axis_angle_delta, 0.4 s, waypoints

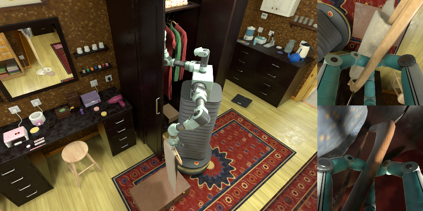R 627 -540 1495, 72 -64 -28, -63 -76 14, 7, tips 0 -16 132, 3 8 129, -8 4 131. L 195 525 953, -5 -2 -100, 5 100 -2, 0, tips 0 5 133, 5 -4 133, -5 -4 132. Camera 149 1477 2275, 14 -73 -67, -98 -18 0

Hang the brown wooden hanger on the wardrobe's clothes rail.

right position: 0.4 -0.4 7.4; rotation: 0.83 -0.41 0.39 3.3; gripper: 0.0; thumb: 0.0 1.9 -1.6; index: -1.4 -1.3 -1.9; middle: 1.4 -1.4 -1.0
left position: 0.0 0.0 0.2; rotation: -0.37 -0.92 -0.10 0.1; gripper: 2.0; thumb: 0.0 -1.9 -1.7; index: -2.4 1.4 -2.6; middle: 2.3 1.4 -2.6
